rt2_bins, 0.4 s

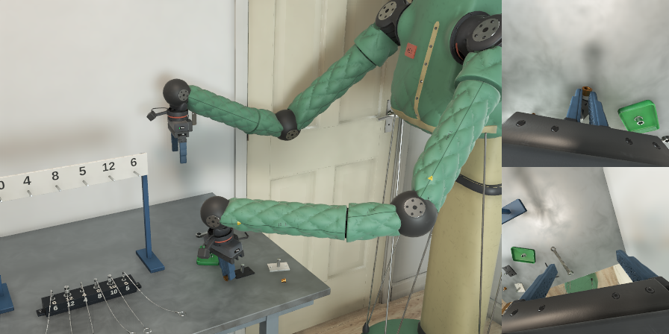R 870 -267 237, 0 0 -100, 0 -100 0, 110. L 835 173 26, -18 -9 -98, 42 -91 0, 13. Camera 1255 1521 901, -31 -88 -36, -94 33 1

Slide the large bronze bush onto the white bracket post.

0 128 128 128 128 128 128 0 132 130 129 106 174 144 233
